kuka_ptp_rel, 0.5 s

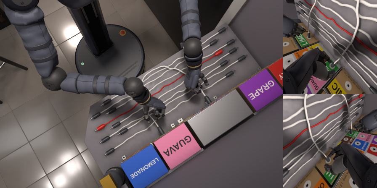R joints 31 21 -46 93 15 -67 -52, 599 -129 88, 59 -49 -64, 23 86 -45, 15, tips 15 26 124, 15 68 125, 6 43 74, -10 40 66, -22 40 59. L joints 33 23 -45 88 23 -57 -68, 633 133 88, 71 37 -60, -9 89 44, 15, tips 15 -26 124, 15 -68 126, 6 -44 73, -10 -41 65, -21 -39 59. Torso joints 842. Camera 637 -229 1117, -15 13 -98, 64 76 0

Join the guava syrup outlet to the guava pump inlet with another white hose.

R: PTP_REL {A1 -8.00, A2 -0.49, A3 4.17, A4 8.85, A5 -17.07, A6 -5.76, A7 18.44}
R: GRIP(14.9)
L: PTP_REL {A1 -8.07, A2 -1.11, A3 6.57, A4 8.49, A5 -16.63, A6 -3.80, A7 19.18}
L: GRIP(15.0)
L: SET_middle({middle_x 0.1, middle_y 0.2, middle_z 1.0})
L: SET_ring({ring_x 0.0, ring_y 1.1, ring_z 1.1})
